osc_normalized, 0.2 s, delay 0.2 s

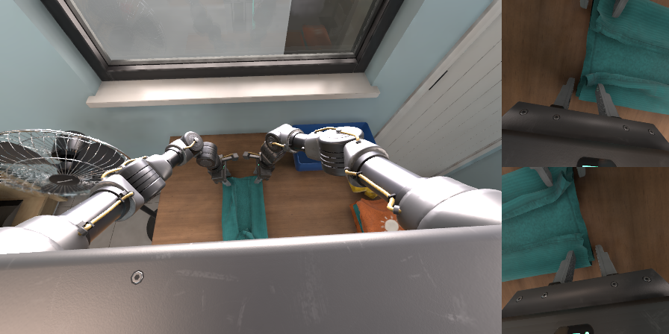R 517 -53 21, -3 27 -96, 100 0 -4, 38. L 513 79 21, -3 -27 -96, -100 0 3, 40. Base. Camera 115 -4 854, 48 -3 -88, -6 -100 0

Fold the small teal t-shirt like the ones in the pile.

[-0.008, 0.003, -0.016, 0.001, 0.031, -0.001, 0.30, -0.004, -0.001, -0.012, -0.006, 0.032, 0.001, 0.27, 0.000, 0.000, 0.000]
